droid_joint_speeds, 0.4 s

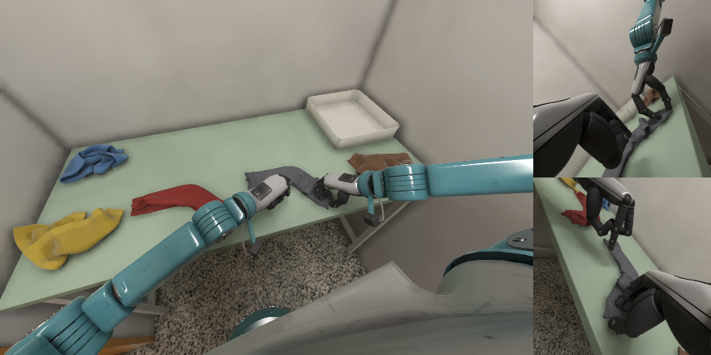R joints 31 91 -61 137 19 -33 61, 366 -307 816, 6 3 -100, 93 36 6, 21, tips 15 29 124, 21 65 125, 4 65 125. L joints 44 10 -70 102 23 -29 14, 406 -188 863, 23 -57 -79, -29 73 -61, 0, tips 22 -44 80, 17 -47 124, 6 -44 75. Torso joints 258. Base. Head -22 52. Camera 157 -28 1306, 57 -23 -79, -38 -93 0

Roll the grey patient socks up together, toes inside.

[0.01, -0.02, 0.01, -0.01, 0.04, -0.02, -0.03, 0.88, -0.002, 0.013, 0.000, 0.000, -0.010, 0.000, 0.000, -0.011, 0.000, 0.00, 0.00, 0.00, 0.00, 0.00, 0.00, 0.00, 1.00, 0.000, 0.000, 0.000, 0.000, 0.000, 0.000, 0.000, 0.000, 0.000, 0.000, 0.000, 0.000, 0.000, 0.00, 0.00]
